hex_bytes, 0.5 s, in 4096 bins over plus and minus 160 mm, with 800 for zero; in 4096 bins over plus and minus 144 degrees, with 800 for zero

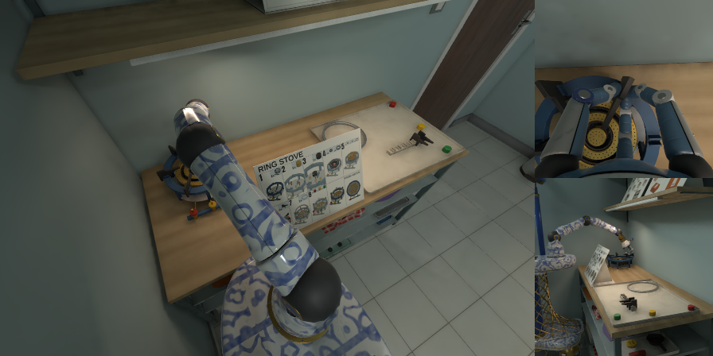R -279 658 732, -22 86 46, 96 27 -3, 3, tips 0 -12 146, 6 6 143, -5 6 144. Base. Camera 1600, 0 79 61, 100 0 0

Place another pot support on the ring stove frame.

7DD818849800800800F6C800800800800800800800800800800800800
